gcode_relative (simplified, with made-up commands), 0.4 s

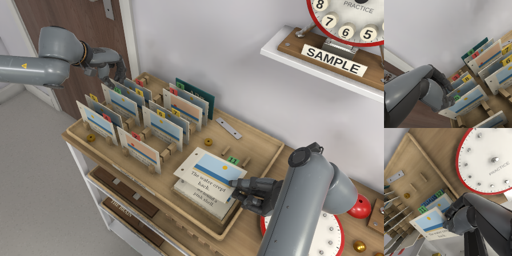R 594 -186 117, -31 93 -21, 12 -18 -98, 0, tips 16 42 123, 24 56 124, 6 55 124, -14 43 56. L 610 274 156, 10 1 -99, -99 -11 -10, 13, tips 17 -32 124, 25 -62 125, 6 -61 125, -13 -40 67. Base. Camera 252 -340 727, 50 43 -75, 67 -74 2

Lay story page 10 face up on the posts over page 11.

T1 G91 G1 X-0.8 Y-0.9 Z-12.4 A0.4 B0.6 C0.5 S0.0
T2 G91 G1 X-0.7 Y0.7 Z-20.4 A0.0 B0.0 C0.0 S12.0
T2 M100 (thumb) -0.1 -2.5 0.0
T2 M100 (index) 0.0 1.5 0.0
T2 M100 (middle) 0.0 1.4 -0.1
